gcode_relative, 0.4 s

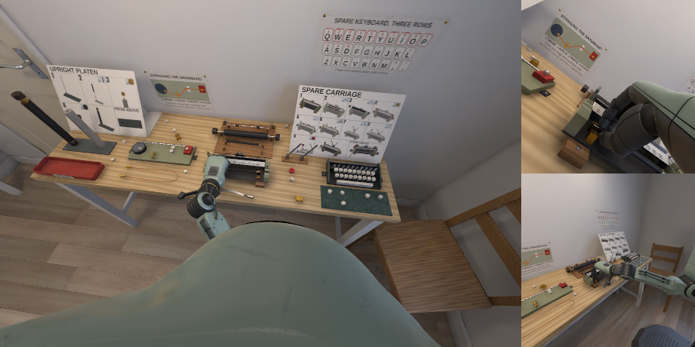R 555 251 49, 55 -1 -84, 84 2 55, 5, tips 20 44 148, 30 67 150, 8 67 149, -14 51 67. Base. Camera 99 10 758, 54 8 -84, 15 -99 0

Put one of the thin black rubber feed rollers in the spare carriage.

G91 G1 X0.0 Y0.0 Z0.0 A0.0 B0.0 C0.0 S2.5
M100 (thumb) -1.9 -17.3 5.4
M100 (index) 1.7 10.0 3.3
M100 (middle) 0.9 8.4 3.0
M100 (ring) 0.0 -0.9 0.0
